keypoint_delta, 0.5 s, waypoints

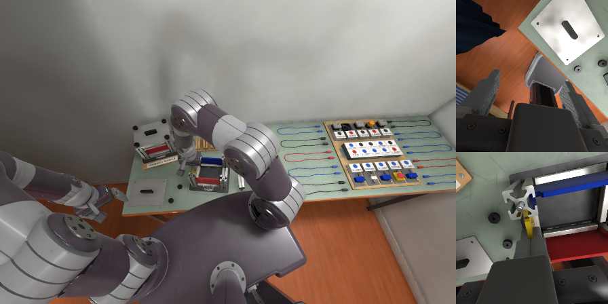R -166 783 357, 0 100 -1, 100 -1 -8, 5. L -439 673 146, -1 100 0, 79 0 61, 94. Base. Camera 889, 0 87 49, 100 0 0

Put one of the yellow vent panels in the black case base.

R500504499504500501494500501 L500500500500500500500500500 B500500500
